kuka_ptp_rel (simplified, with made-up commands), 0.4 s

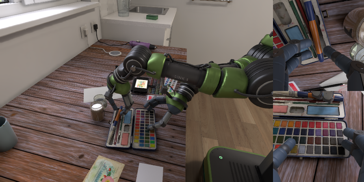R joints -36 15 78 31 -45 77, 612 164 778, 74 15 -66, 28 -96 9, 84, tips 0 -51 146, 12 51 147, -12 50 147. L joints -4 34 63 7 -56 169, 736 168 790, 2 0 -100, 97 -23 2, 20, tips 0 17 145, 12 -20 146, -12 -19 147. Torso joints 557. Camera 559 634 1220, 19 -80 -57, -97 -25 3

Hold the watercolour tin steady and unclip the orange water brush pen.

R: GRIP(114.9)
R: SET_thumb({thumb_x 0.0, thumb_y -0.9, thumb_z 0.0})
R: SET_middle({middle_x 0.0, middle_y 1.0, middle_z -0.6})
L: PTP_REL {A1 -0.01, A2 -0.70, A3 0.17, A4 0.19, A5 0.46, A6 -0.06}
L: GRIP(20.0)
